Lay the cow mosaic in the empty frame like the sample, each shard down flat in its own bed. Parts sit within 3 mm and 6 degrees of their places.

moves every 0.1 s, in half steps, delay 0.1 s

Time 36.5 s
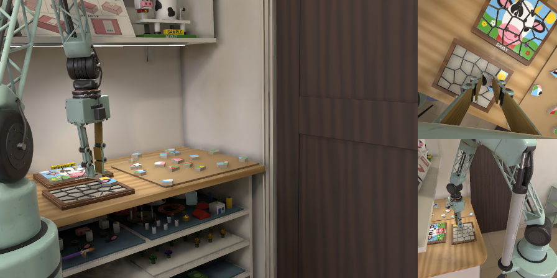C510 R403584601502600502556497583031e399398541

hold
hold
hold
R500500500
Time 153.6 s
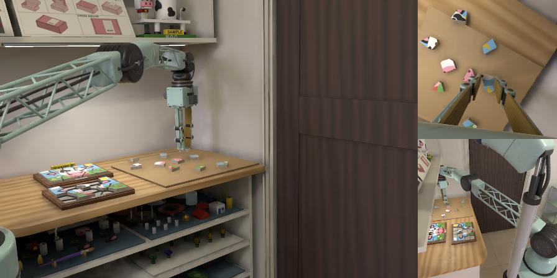C510 R482584695499600500542500591040e440493584

R572496421502450498500
R539496422500458498500
R503494422499462496500
R469496424498460498500
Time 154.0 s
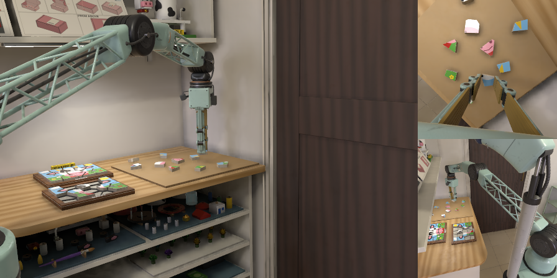C510 R496584678499600501508499600040e445469573

R437494426498456498500
R411496428496450499500
R388496428496444499500
R379496431494440501500
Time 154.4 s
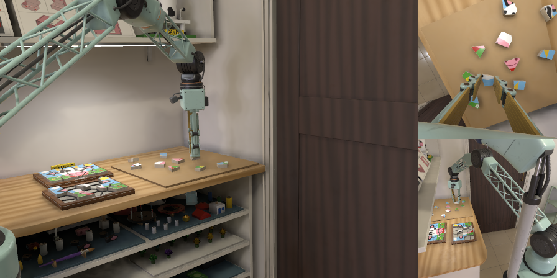C510 R481584662501600502473498596040e434444563

R375496436494440503500
R376498438494440503500
R378498438494440503500
R377498436494440503500
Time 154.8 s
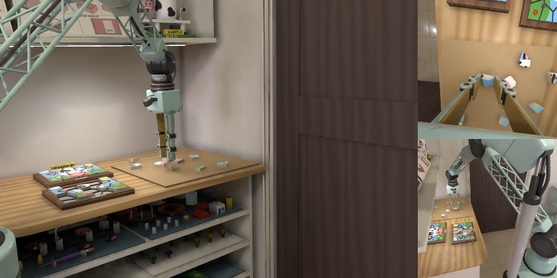C510 R455583648502600502434500575040e419428555

R379498433494440503500
R381498431494440503500
R382498429494440503500
R384498425495440505500
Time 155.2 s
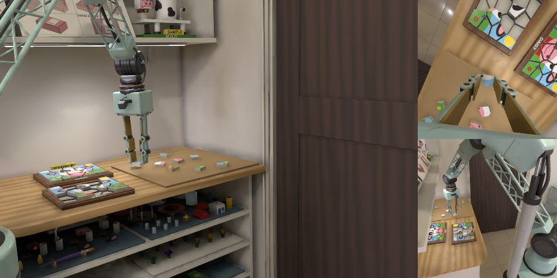C510 R430583633502600502408501539040e405416548

R387498420495440505500
R390502417496440503500
R397508420496442503500
R415512427494450503500
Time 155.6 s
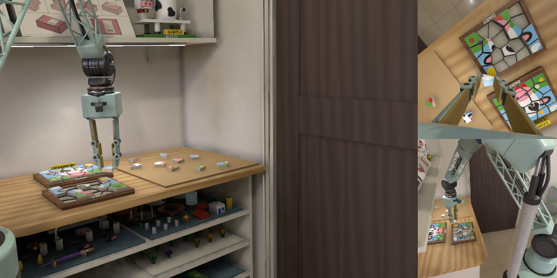C510 R407583616502600502400502495040e392406539

R433516440495462505500
R455512461495474505500
R474508478496484503500
R488504492
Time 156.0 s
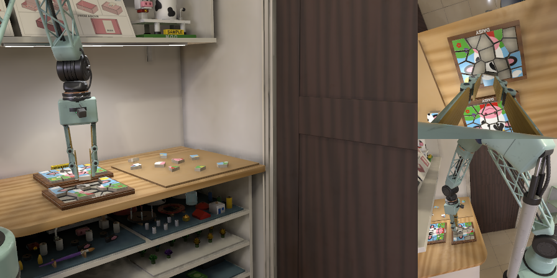C510 R394586604501600501405501469040e387404536

hold
hold
hold
R500508502
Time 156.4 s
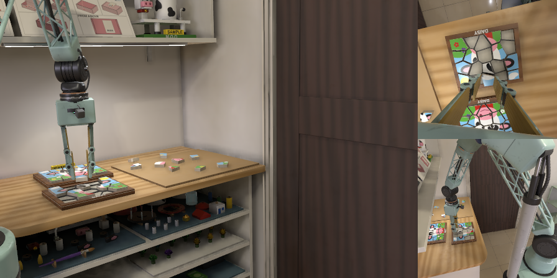C510 R393586604500600500405500468040e387404537

R500518502
R500522500
R500520500
R500514500
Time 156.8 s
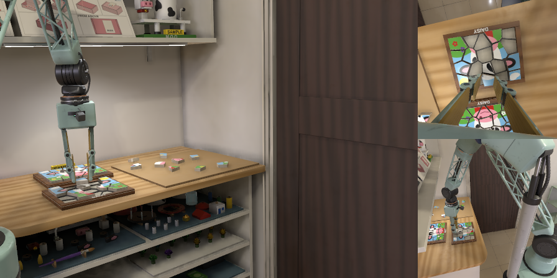C510 R393589604500600500405500468040e387406540

R500512502
R500506500
hold
hold
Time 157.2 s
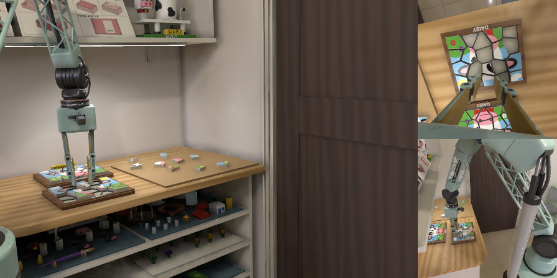C510 R393591604500600500405500468040e388407541

R500500500
hold
hold
hold
R500500500500500500510
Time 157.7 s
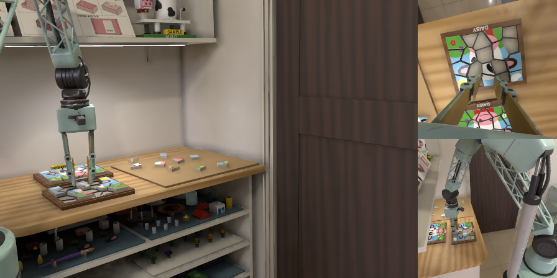C510 R393591604500600500405500468040e387407541

R500500500500500500506
hold
hold
R500494500
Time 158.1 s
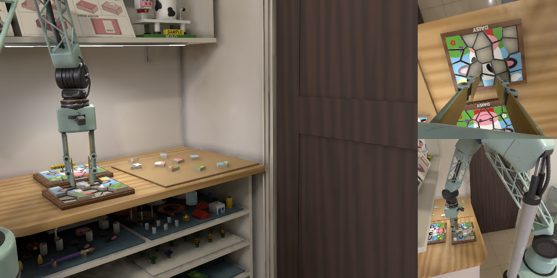C510 R393591604500600500405500468046e387407541

R500482500
R503474506
R515476518500498500500
R535482537500496500503
